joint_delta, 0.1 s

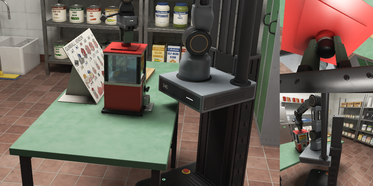R joints 30 -9 126 0 63 156, 324 -150 321, 0 0 -100, -10 -99 0, 29. Torso joints 491. Base. Camera 1156 1260 718, -50 -78 -37, -84 53 2

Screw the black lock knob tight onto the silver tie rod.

R499500501500500612515 B500500500
